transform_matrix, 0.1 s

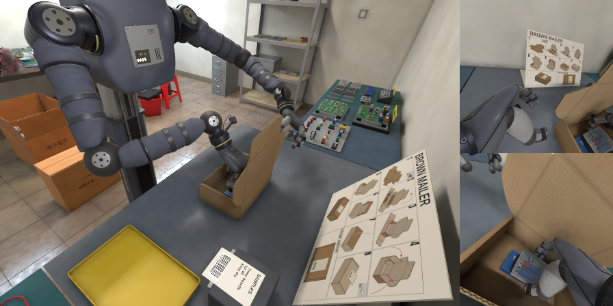R 504 0 51, 4 0 -100, 100 1 4, 52, tips 14 11 124, 24 78 126, 7 78 126, -10 43 56, -22 42 51. L 575 213 128, 0 -77 -64, -100 0 0, 50, tips 15 -15 125, 24 -79 126, 6 -79 125, -10 -40 66, -22 -39 60. Base. Camera 762 -497 557, -43 70 -58, 83 55 5
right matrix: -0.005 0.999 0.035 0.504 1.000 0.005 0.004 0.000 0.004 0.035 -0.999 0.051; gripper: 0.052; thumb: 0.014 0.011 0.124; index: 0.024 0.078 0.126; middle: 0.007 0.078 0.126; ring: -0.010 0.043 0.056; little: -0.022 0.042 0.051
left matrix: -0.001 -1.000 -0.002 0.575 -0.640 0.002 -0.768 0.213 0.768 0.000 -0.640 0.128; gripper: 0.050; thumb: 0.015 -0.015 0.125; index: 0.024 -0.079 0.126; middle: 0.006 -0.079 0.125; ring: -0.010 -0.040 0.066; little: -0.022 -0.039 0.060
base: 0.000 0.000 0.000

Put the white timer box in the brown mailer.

right gripper: 0.055; thumb: 0.014 0.009 0.124; index: 0.024 0.080 0.126; middle: 0.007 0.080 0.126; ring: -0.010 0.042 0.056; little: -0.021 0.042 0.051
left middle: 0.006 -0.079 0.126; little: -0.021 -0.039 0.060
